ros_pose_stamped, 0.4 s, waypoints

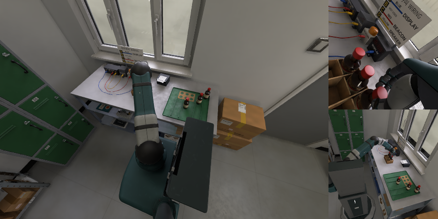R 405 -631 878, 0 0 -100, 46 -89 0, 19, tips 14 29 124, 24 63 126, 6 63 125. Base. Head -72 54. Camera -37 103 1606, 18 -55 -81, -95 -32 0
pose: {position: {x: 0.4054, y: -0.6310, z: 0.8782}, orientation: {x: -0.971, y: -0.237, z: 0.000, w: 0.001}}
gripper: {position: 0.0195}
thumb: {thumb_x: 0.0145, thumb_y: 0.0287, thumb_z: 0.1242}
index: {index_x: 0.0240, index_y: 0.0628, index_z: 0.1256}
middle: {middle_x: 0.0057, middle_y: 0.0635, middle_z: 0.1251}
base: {forward: 0.0000, left: 0.0000, turn_left: 0.000}
head: {pan: -1.249, tilt: 0.949}

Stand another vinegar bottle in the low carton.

pose: {position: {x: 0.4054, y: -0.6311, z: 0.8734}, orientation: {x: -0.971, y: -0.237, z: 0.000, w: 0.000}}
gripper: {position: 0.0044}
thumb: {thumb_x: 0.0168, thumb_y: 0.0513, thumb_z: 0.1162}
index: {index_x: 0.0218, index_y: 0.0499, index_z: 0.1215}
middle: {middle_x: 0.0055, middle_y: 0.0526, middle_z: 0.1203}
base: {forward: 0.0001, left: 0.0000, turn_left: 0.000}
